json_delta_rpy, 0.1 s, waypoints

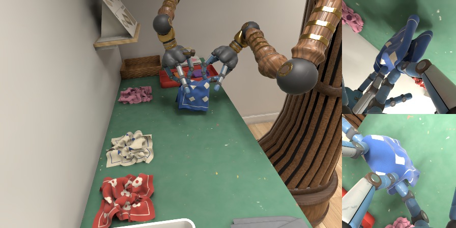R 615 29 191, -26 -1 -97, 97 1 -26, 0, tips 0 -14 181, 146 0 157, 0 3 171, -146 0 157. L 507 29 190, 71 1 -71, -71 -1 -71, 0, tips 0 8 177, 146 0 157, 0 -9 172, -146 0 157. Base. Camera 705 1048 644, -1 -85 -52, -99 7 -10

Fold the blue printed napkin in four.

{"right": {"position": {"x": -2.1, "y": -29.9, "z": -30.0}, "rotation": {"roll": -0.1, "pitch": -0.2, "yaw": 0.0}, "thumb": {"thumb_x": 0.0, "thumb_y": 11.2, "thumb_z": -5.9}, "index": {"index_x": 0.9, "index_y": 0.0, "index_z": -0.8}, "middle": {"middle_x": 0.0, "middle_y": -9.2, "middle_z": -6.5}, "ring": {"ring_x": 0.1, "ring_y": 0.0, "ring_z": 0.6}}, "left": {"position": {"x": -2.1, "y": -29.9, "z": -30.0}, "rotation": {"roll": -0.1, "pitch": -0.7, "yaw": 0.0}, "thumb": {"thumb_x": 0.0, "thumb_y": -7.0, "thumb_z": -4.2}, "index": {"index_x": 0.0, "index_y": 0.0, "index_z": -0.1}, "middle": {"middle_x": 0.4, "middle_y": 8.3, "middle_z": -5.3}, "ring": {"ring_x": -0.1, "ring_y": 0.0, "ring_z": -0.1}}, "base": {"forward": 0.1, "left": 0.1, "turn_left": 0.1}}
